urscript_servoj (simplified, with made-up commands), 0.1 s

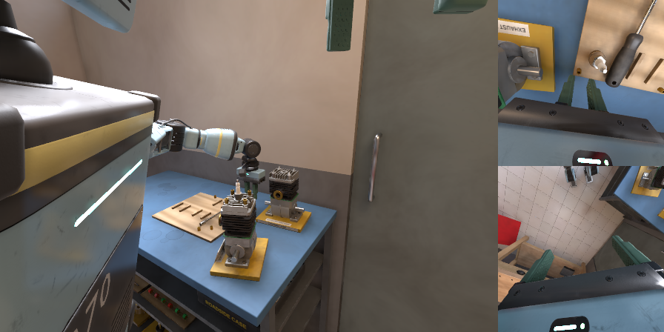R joints 143 19 -77 85 -53 115 -102, 358 -75 534, 0 0 -100, 0 100 0, 110. L joints 56 85 -56 74 90 -75 35, 360 674 66, -1 0 -100, -73 68 1, 24. Torso joints 485. Base. Camera 236 -255 489, 12 95 -30, 99 -14 -4
right: servoj([2.5037, 0.3357, -1.3433, 1.4755, -0.9190, 2.0148, -1.7732])
right: rq_move(0)
left: servoj([0.9767, 1.4787, -0.9783, 1.2888, 1.5701, -1.3080, 0.6100])
left: rq_move(199)
set_torso([0.485])
set_base([0.000, 0.000, 0.0000])

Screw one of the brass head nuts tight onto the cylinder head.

left: servoj([0.9718, 1.4771, -0.9805, 1.2911, 1.5698, -1.3012, 0.6128])
set_base([0.000, 0.000, 0.0002])
